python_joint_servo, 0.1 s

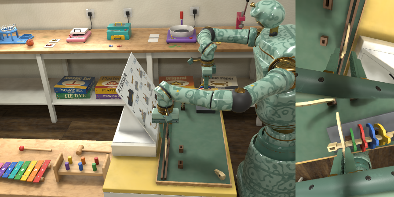R joints 106 9 -85 103 -126 117 53, 430 25 145, 0 0 -100, 2 -100 0, 5. L joints 103 50 -89 66 125 -111 -38, 615 409 105, 0 0 -100, 100 0 0, 24. Torso joints 215. Base. Camera 516 1536 927, 13 -86 -49, -99 -12 -5
right.servo_j([1.850, 0.161, -1.477, 1.792, -2.197, 2.039, 0.931])
right.gripper.move(0.005)
left.servo_j([1.806, 0.869, -1.551, 1.157, 2.181, -1.929, -0.655])
left.gripper.move(0.024)
torso.move(0.215)
base.move(0.000, 0.000, 0.000)

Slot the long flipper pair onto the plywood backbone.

right.servo_j([1.840, 0.160, -1.475, 1.792, -2.208, 2.043, 0.929])
right.gripper.move(0.000)
